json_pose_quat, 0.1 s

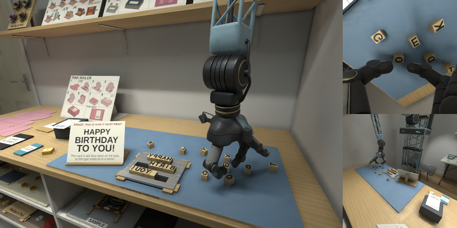R 469 -222 58, 9 -10 -99, 70 -71 14, 27, tips 0 -26 158, 30 124 157, 0 24 160, -30 123 159. Camera 16 -167 374, 92 22 -31, 23 -97 -3
{"arm": {"position": [0.469, -0.222, 0.058], "rotation": [0.063, 0.923, 0.379, 0.026], "gripper": 0.027, "thumb": [0.000, -0.026, 0.158], "index": [0.030, 0.124, 0.157], "middle": [0.000, 0.024, 0.160], "ring": [-0.030, 0.123, 0.159]}}

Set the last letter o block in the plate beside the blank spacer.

{"arm": {"position": [0.470, -0.225, 0.057], "rotation": [0.066, 0.925, 0.373, 0.024], "gripper": 0.026, "index": [0.030, 0.125, 0.157], "ring": [-0.030, 0.125, 0.157]}}
